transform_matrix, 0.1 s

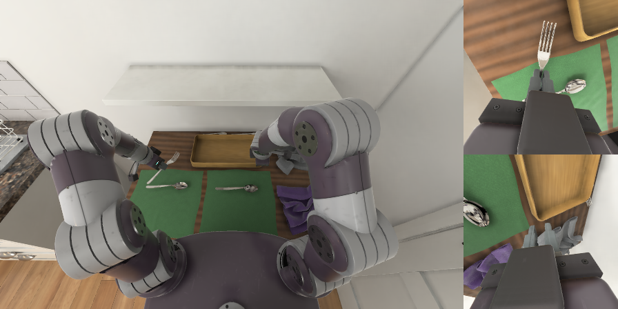R 454 -128 102, 41 -15 -90, 91 -1 41, 18. L 438 307 67, 28 -16 -95, -50 -87 0, 7. Base. Head 0 52. Camera 17 1 692, 61 0 -79, 0 -100 0
right matrix: 0.069 0.911 0.406 0.454 0.989 -0.010 -0.146 -0.128 -0.129 0.412 -0.902 0.102; gripper: 0.018
left matrix: 0.820 -0.498 0.280 0.438 -0.471 -0.867 -0.161 0.307 0.324 0.000 -0.946 0.067; gripper: 0.007
base: 0.000 0.000 0.000
head: 0.001 0.908

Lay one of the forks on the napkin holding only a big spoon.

right matrix: 0.069 0.911 0.407 0.454 0.989 -0.010 -0.146 -0.128 -0.129 0.413 -0.902 0.102
left matrix: 0.750 -0.614 0.247 0.426 -0.584 -0.789 -0.191 0.306 0.312 -0.001 -0.950 0.067; gripper: 0.005
